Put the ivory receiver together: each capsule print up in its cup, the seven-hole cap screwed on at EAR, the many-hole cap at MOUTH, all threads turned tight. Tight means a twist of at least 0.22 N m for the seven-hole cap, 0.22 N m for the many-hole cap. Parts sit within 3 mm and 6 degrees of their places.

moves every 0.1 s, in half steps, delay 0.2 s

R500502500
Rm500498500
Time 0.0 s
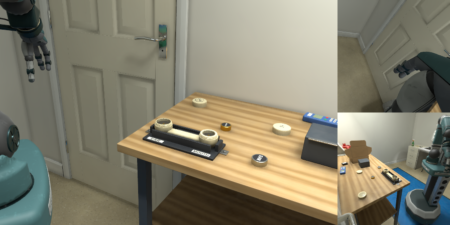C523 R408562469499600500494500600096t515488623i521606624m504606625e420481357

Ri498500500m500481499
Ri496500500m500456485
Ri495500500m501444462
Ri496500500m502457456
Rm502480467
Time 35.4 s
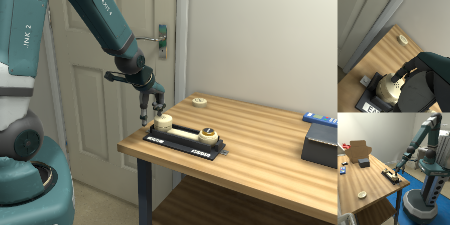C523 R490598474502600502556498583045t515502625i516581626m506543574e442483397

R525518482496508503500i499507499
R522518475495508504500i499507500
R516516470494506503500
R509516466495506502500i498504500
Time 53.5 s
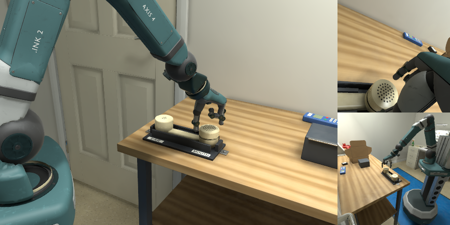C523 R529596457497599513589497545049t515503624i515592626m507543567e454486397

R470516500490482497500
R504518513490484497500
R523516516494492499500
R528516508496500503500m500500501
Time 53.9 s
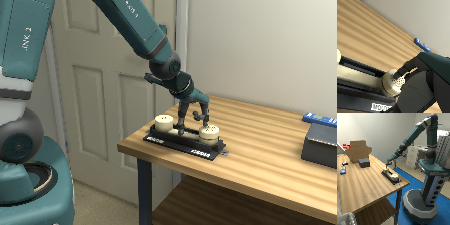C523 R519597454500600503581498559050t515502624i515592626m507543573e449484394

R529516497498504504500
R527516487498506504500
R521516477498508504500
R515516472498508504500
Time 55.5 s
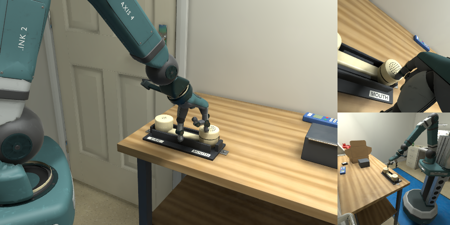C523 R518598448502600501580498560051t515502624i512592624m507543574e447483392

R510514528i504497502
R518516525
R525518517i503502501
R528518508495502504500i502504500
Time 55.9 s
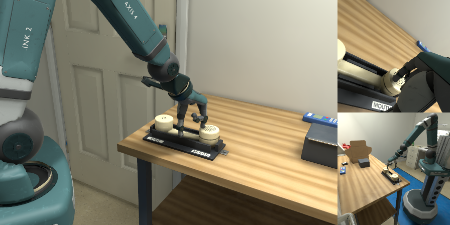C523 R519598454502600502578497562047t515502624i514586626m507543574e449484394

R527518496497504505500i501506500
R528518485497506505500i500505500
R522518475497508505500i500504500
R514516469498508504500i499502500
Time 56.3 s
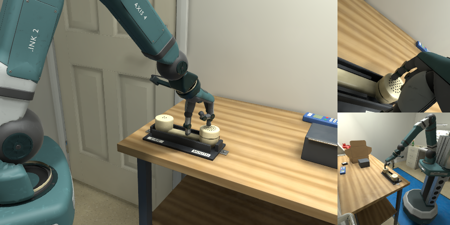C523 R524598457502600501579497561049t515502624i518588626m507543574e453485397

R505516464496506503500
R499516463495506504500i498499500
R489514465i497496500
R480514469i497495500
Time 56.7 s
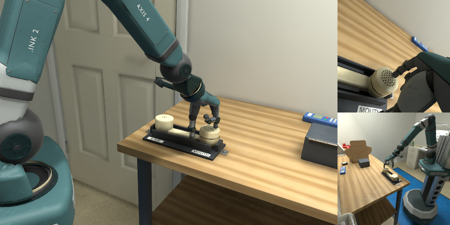C523 R527598452503600502582497558052t515502624i519595626m507543574e453485395

R474514477i497492500
R471512487497498505500i498490501
R470512500497496505500i499488501
R472512510497494505500i501488501
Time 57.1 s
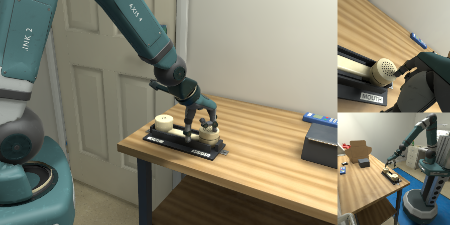C523 R523599447502600501583497556054t515502624i515598624m507543574e450484393

R476512519497492505500i502489501
R484514527497492505500i503490502
R493514530498494504500i504492502
R501516532497494505500
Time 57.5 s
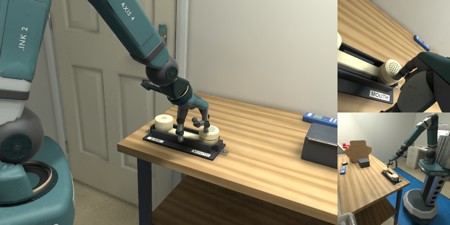C523 R518598448502600501580498560050t515502624i512591624m507543574e448483392

R512516529i504497501
R518518525
R523518516497502505500i503503501
R528518508498504504500i502505501
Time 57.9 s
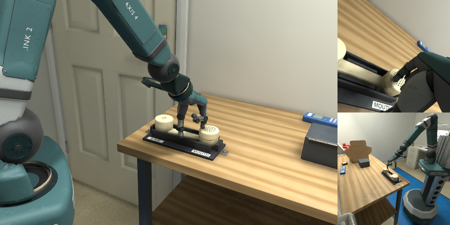C523 R519598454502600501578497563047t515502624i514585626m507543574e450484395

R530520495498506504500i501507500
R526518484495506504500i500506500
R520518474495506504500i499504499
R514516469497508505500
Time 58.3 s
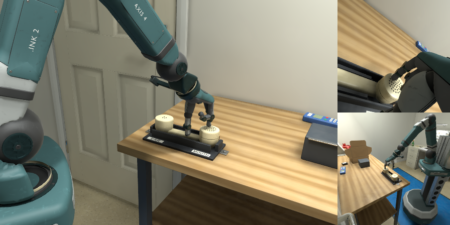C523 R525598457502600502579497561049t515502624i518588626m507543574e453485397

R506516467497508505500
R498514465i498499500
R488514467495504504500i498497501
R482514470i497495501
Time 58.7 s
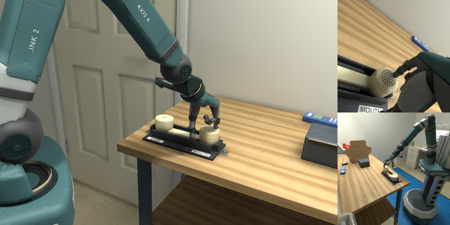C523 R527599452502600502582497557052t515502624i518595625m507543574e454485396

R475514478497500505500i497492501
R472512488498498504500i498489501
R471512499498496504500i500487502
R473512509497494505500i502487502
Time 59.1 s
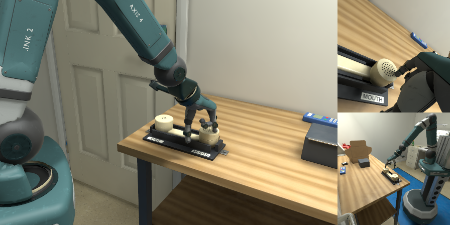C523 R523599447502600501582498556054t515502624i514599624m507543574e451484393

R478512520497492505500i503488502
R484512526497492505500i504490501
R493514530497494505500i504492501
R501514532497496505500i505494501
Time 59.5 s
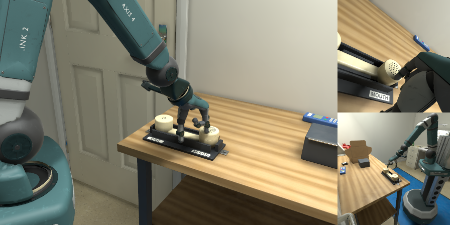C523 R519599448503600502581497559051t515502624i512592625m507543574e448483392

R509516530i505498501
R516516526i505502501
R519518519i504507500
R523518512495502504500i503512500
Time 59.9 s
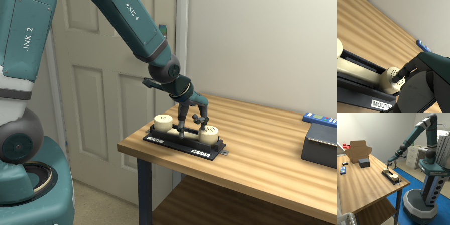C523 R520598454502600502579497562045t515502624i514580626m507543574e450484395

R523514503498504504500i502518500
R523510494498504504500i500523500
R518506487498504504500i501523499
R516502490498504504500i500516498
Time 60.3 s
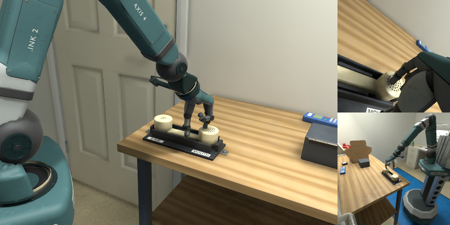C523 R523598456502600501579498561042t515502624i518575625m507543574e453485397

R528494512499502502500i500509499
R535488532500498500500i497497500
R525494526i496492501
R509498509i497491501
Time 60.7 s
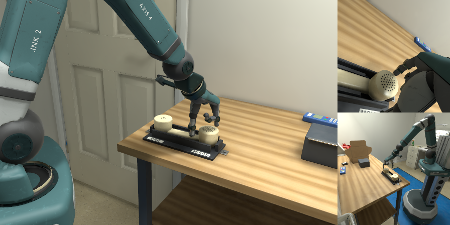C523 R528598456500600500581499559055t515502624i519601624m507543574e455486397

hold
hold
R501518503t500505500i500494500
R500530504
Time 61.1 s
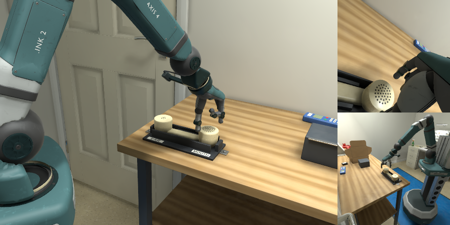C523 R531596459500600500580500560051t515502624i515593625m507543574e457487399

R498532504t500505500i500494500
R499526502t500504500i500494500
R500516500t500504500i500494500
Rt500504500i500495500
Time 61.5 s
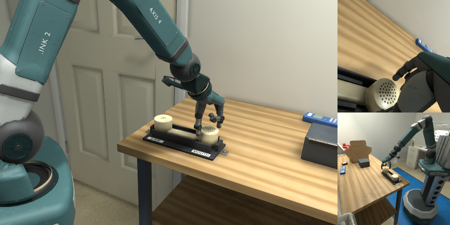C523 R531601460500600500580500560043t515506624i515587625m507543574e459488401

Rt500504500i500495500
Rt500504500i500501500
Rt500501500i500498500
Rt501507500i501492500m500500498
Rt501513499i501485499m500500497
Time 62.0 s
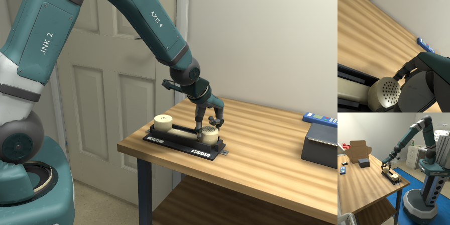C523 R531603460500600500580499560037t515511624i515582625m507543574e460489401

Rt501515499i501483498m500500497
Rt501517498i501483497m500500497
Rm500500497
Rt501516498i501485498m500500501
Rt500501500i500499500m500500503
Rt500495500i501505500m500500505
Rt495496500i505504500m500501504
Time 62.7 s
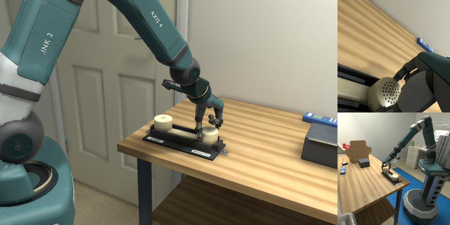C523 R531603460500600500580500560035t515512624i515579625m507543570e460489401

Rt488499500i513501500m500501503
Rt481504500i518496500m500501503
Rt482507499i518493500
Rt490509500i509491500
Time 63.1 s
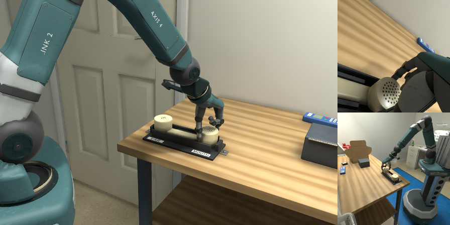C523 R531603460500600500580500560041t510508624i520583625m507544575e460489401

Rt501514501i499487499m500500501
Rt509518501i493483497m500500501
Rt514515501i492484497
Ri492485497m500500501
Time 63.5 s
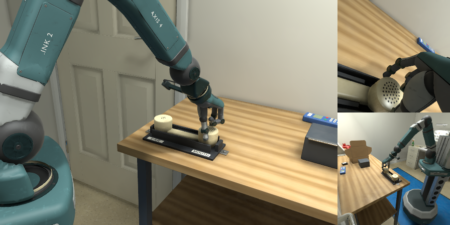C523 R531603460500600500580499560028t494516625i536574625m507544577e460489401

Rt514512500i491486497
Rt514512500i489486497
R500502500t516513499i488486497
Rt518514498i488486496
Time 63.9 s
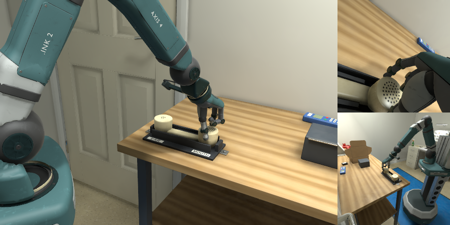C523 R531603460500600500580499560026t497518625i535573625m507544578e460489401

Rt519515498i489485496m500501501
Rt519516498i490485497
Rt518518498i492484497
Rt513499500i493502500
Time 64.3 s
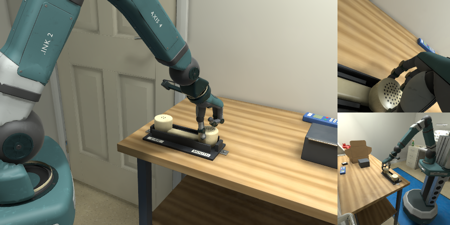C523 R531603460501600500580499561032t502513624i523577625m507544579e460489402

Rt512497500i496504500
Rt509496500i497506500
Rt501497500i501504500
Rt490498500i509502500
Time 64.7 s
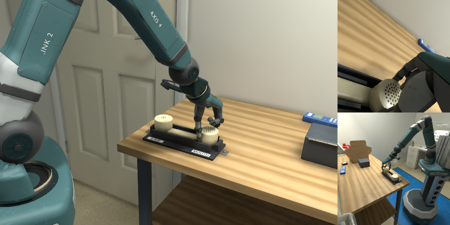C523 R531603461501600500579499561038t515510624i514580626m507545579e460489402

Rt481502500i518497500
Rt478506500i521493500
Rt484509500i515492500
Rt496513501i504489500
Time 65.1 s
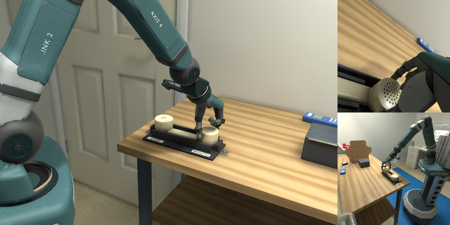C523 R531603460500600500580499560042t508507624i522583626m507545579e460489401

Rt506518501i495484498
Rt511519500i492482496
Rt514514501i492485497
Rt514512501i491486497
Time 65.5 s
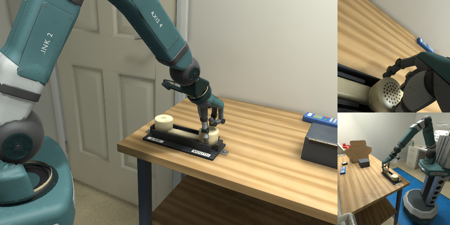C523 R531603460500600500580500560027t494517625i535573626m507545579e460489401

Rt515512500i490486496
Rt516512499i489486496
Rt519513499i489487496
Rt521514499i488487497
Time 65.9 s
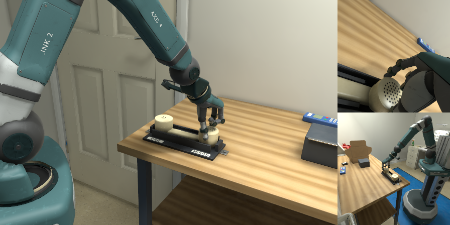C523 R531603460500600500580500560027t496518624i533573626m507545579e460489402

Rt523515499i489487497
Rt524516499i490486497
hold
Rt512515499i496488499
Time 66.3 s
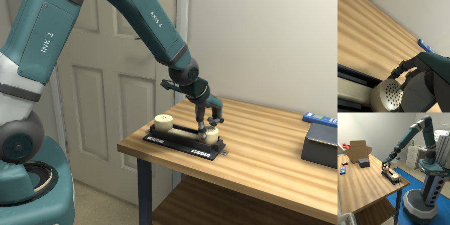C523 R530603461501600500579499561032t498514623i523576625m507545579e460489402

Rt505504500i496498500
Rt503494500i496507500
R509502487t502493500i496507500
Rt500495500
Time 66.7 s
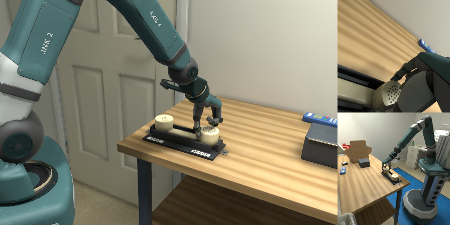C523 R530603461500600500579499561033t516513624i517577626m507545579e460489402

R502502496t498497500i501502500
Rt497499500
Rt501500500i499500500
Rt500501500i500501500m500499498
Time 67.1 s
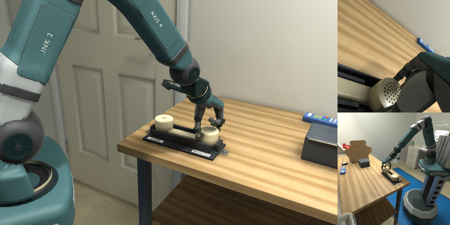C523 R531603460500600500580499560042t518507625i513584626m507545579e460489401

Rt499502500i501502500m500499495
Rt498501500
R500496500t498491500i501511500
R500478500t500481499i501520498
R498458499t500482499
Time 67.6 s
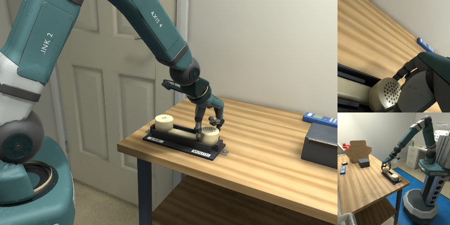C523 R531603460500600500580500560042t515508624i515586626m507544575e460489401

R494436495503500495500t500488498
R488426492508500488500t500496499
R481432485514500482500
R476444481516500479500
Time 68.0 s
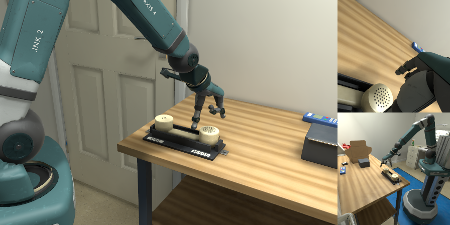C523 R531594459502600501580498560070t515489623i515605624m507544574e455486397

R478452482516500479500
R481460485512500481500
R486470488510500485500
R490478493507500490500
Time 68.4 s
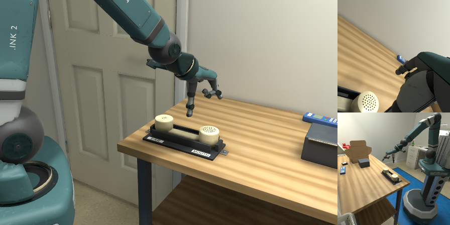C523 R526579456518597514578477558072t515488623i515605624m507544574e442481388

R495490497
R498500499
R500502500500500500500
hold
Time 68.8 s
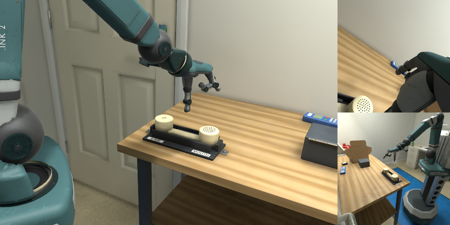C523 R525575455524595518576470558072t515488623i515605624m507544574e436480384

hold
hold
hold
hold
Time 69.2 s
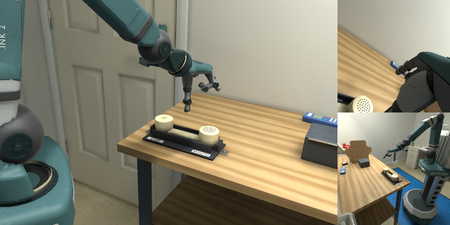C523 R525575455524595518576470558072t515488623i515605624m507544574e436480384

hold
hold
hold
hold
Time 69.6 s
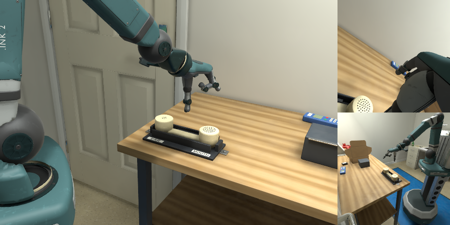C523 R525575455524595518576470558072t515488623i515605624m507544574e436480384

done
